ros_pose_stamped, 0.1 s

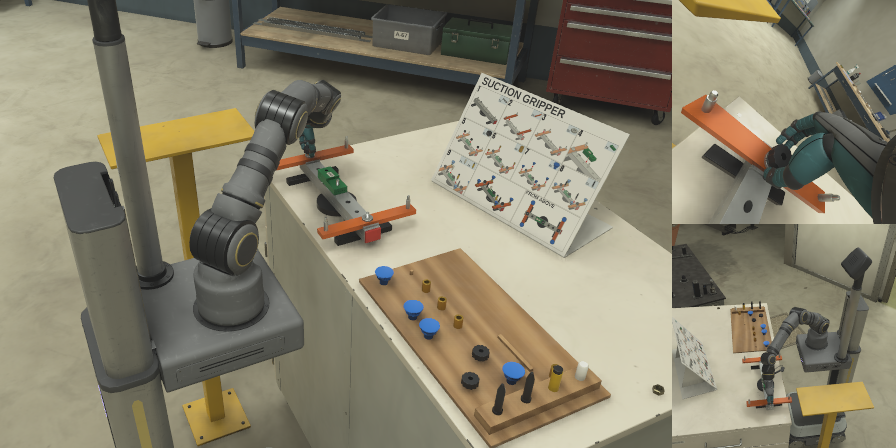R 424 450 980, 1 -2 -100, 12 99 -2, 35, tips 12 16 104, 20 63 105, 5 64 105. Base. Camera -215 -1050 1885, 35 74 -57, 90 -43 1
pose: {position: {x: 0.4235, y: 0.4497, z: 0.9800}, orientation: {x: 0.058, y: 0.998, z: -0.012, w: 0.005}}
gripper: {position: 0.0349}
thumb: {thumb_x: 0.0123, thumb_y: 0.0160, thumb_z: 0.1041}
index: {index_x: 0.0200, index_y: 0.0632, index_z: 0.1054}
middle: {middle_x: 0.0051, middle_y: 0.0637, middle_z: 0.1052}
base: {forward: 0.0000, left: 0.0000, turn_left: 0.000}

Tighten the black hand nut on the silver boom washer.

pose: {position: {x: 0.4265, y: 0.4485, z: 0.9821}, orientation: {x: -0.185, y: 0.983, z: 0.002, w: -0.001}}
gripper: {position: 0.0283}
thumb: {thumb_x: 0.0123, thumb_y: 0.0200, thumb_z: 0.1041}
index: {index_x: 0.0200, index_y: 0.0582, index_z: 0.1054}
middle: {middle_x: 0.0052, middle_y: 0.0587, middle_z: 0.1052}
